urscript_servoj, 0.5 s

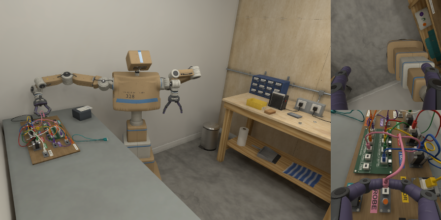R joints 46 106 -74 44 -56 74 117, 208 -724 95, 66 31 -68, 42 -91 0, 4, tips 0 -11 129, 0 10 131. L joints 132 41 -104 125 -83 32 -97, 313 262 145, 0 0 -100, 0 -100 0, 126, tips 0 75 146, 0 -74 147. Torso joints 483. Base. Camera 1847 -171 814, -90 22 -38, 21 98 6
servoj([0.8004, 1.8461, -1.2967, 0.7664, -0.9695, 1.2907, 2.0387]) # right
rq_move(246) # right
set_thumb([0.000, -0.011, 0.129]) # right
set_index([0.000, 0.010, 0.131]) # right
servoj([2.2959, 0.7110, -1.8118, 2.1815, -1.4562, 0.5573, -1.7014]) # left
rq_move(0) # left
set_thumb([0.000, 0.075, 0.146]) # left
set_index([0.000, -0.074, 0.147]) # left
set_torso([0.483])
set_base([0.000, 0.000, 0.0000])

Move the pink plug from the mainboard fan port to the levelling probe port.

servoj([0.9113, 1.7574, -1.4404, 0.6709, -0.9860, 1.2879, 1.9618]) # right
rq_move(255) # right
set_thumb([0.000, 0.004, 0.119]) # right
set_index([0.000, -0.015, 0.111]) # right
servoj([2.2959, 0.7118, -1.8121, 2.1814, -1.4566, 0.5574, -1.7024]) # left
set_base([0.000, 0.000, 0.0001])
